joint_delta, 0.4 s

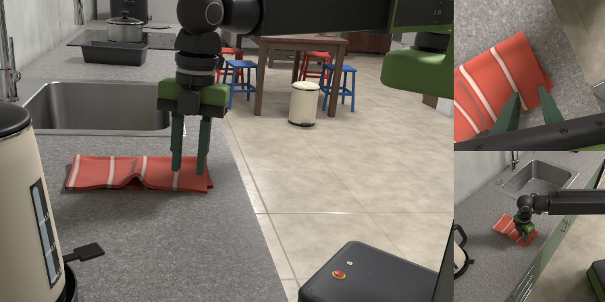R joints -79 364 0 -87 -39, 213 881 949, 1 5 -100, -88 -48 -3, 31. Torso joints 705. Camera -272 1434 1261, 55 -75 -36, -79 -61 6

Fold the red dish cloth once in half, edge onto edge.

R492498499473347500
